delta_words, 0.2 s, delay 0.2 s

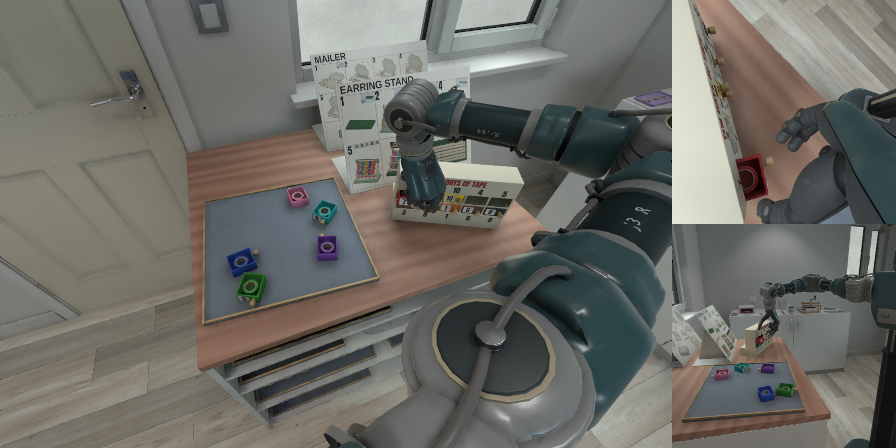R 179 446 506, -9 85 52, 58 47 -67, 59, tips 15 10 124, 24 84 126, 6 83 125, -10 40 66, -22 39 59. Base. Head -50 48. Camera 1421, 0 74 67, 100 0 0

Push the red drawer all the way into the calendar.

R right 3 down 5 near 9 tipnear 3 ccw 14 tipright 10 open 1t500501500i500500500m500500500r500500499l500500500 B500500500
